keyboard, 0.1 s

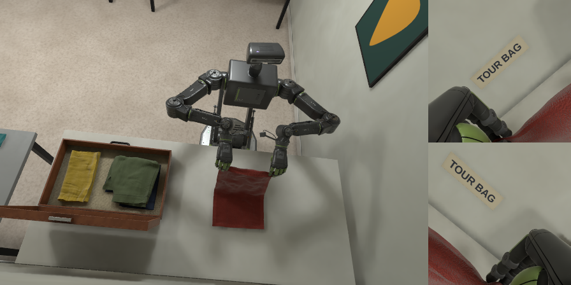R 180 1233 461, -5 92 -40, -1 -40 -92, 0, tips 11 37 124, 22 50 126, 3 51 127, -13 47 122, -27 49 109. L 417 1232 441, -3 92 -39, 16 39 90, 0, tips 17 -38 125, 22 -53 127, 4 -52 126, -13 -47 122, -27 -49 109. Base. Camera 1516, 9 90 44, 99 -10 0

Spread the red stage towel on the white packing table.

R> r1 w2 L> r1 w2
